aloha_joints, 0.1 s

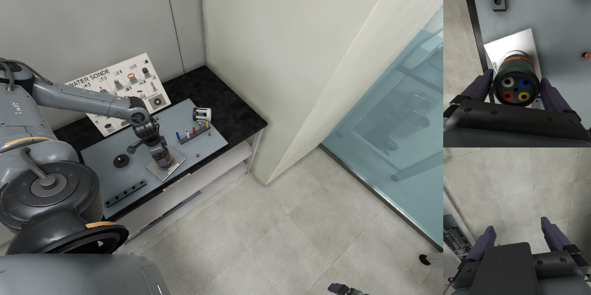R joints 4 1 7 96 1 -100 -8, 455 -300 837, 0 0 -100, 0 -100 0, 94. L joints 65 103 -109 114 -48 -11 84, 201 543 882, 0 0 -100, 20 98 0, 92. Torso joints 507. Base. Head 55 59. Camera 199 55 1624, 29 42 -86, 82 -58 0
[1.138, 1.792, -1.896, 1.982, -0.840, -0.190, 1.471, 0.97, 0.076, 0.011, 0.126, 1.669, 0.012, -1.746, -0.139, 1.00, 0.507, 0.000, 0.000, 0.000, 0.954, 1.037]

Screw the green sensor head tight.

[1.082, 1.788, -1.851, 1.985, -0.824, -0.187, 1.024, 0.97, 0.076, 0.011, 0.126, 1.669, 0.012, -1.745, -0.139, 1.00, 0.507, 0.000, 0.000, 0.000, 0.954, 1.037]
